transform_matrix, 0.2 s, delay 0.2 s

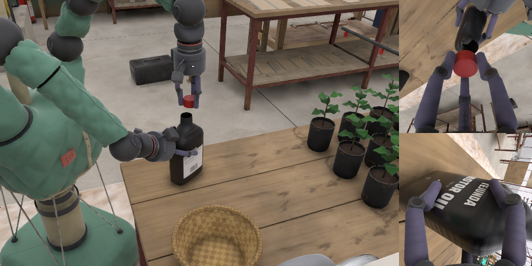R 569 41 858, 21 84 -50, -38 54 75, 79. L 589 50 1018, 0 1 -100, -82 -58 -1, 38. Camera 967 -720 1494, -34 75 -56, 91 42 2
right matrix: -0.900 -0.380 0.212 0.569 -0.032 0.543 0.839 0.041 -0.434 0.749 -0.501 0.858; gripper: 0.079
left matrix: 0.578 -0.816 0.004 0.589 -0.816 -0.578 0.008 0.050 -0.004 -0.008 -1.000 1.018; gripper: 0.038

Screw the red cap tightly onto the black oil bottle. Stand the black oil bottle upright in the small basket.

right matrix: -0.901 -0.379 0.211 0.569 -0.032 0.543 0.839 0.041 -0.433 0.749 -0.501 0.857; gripper: 0.074
left matrix: 0.602 -0.799 0.000 0.581 -0.799 -0.602 0.000 0.041 0.000 0.000 -1.000 1.011; gripper: 0.030
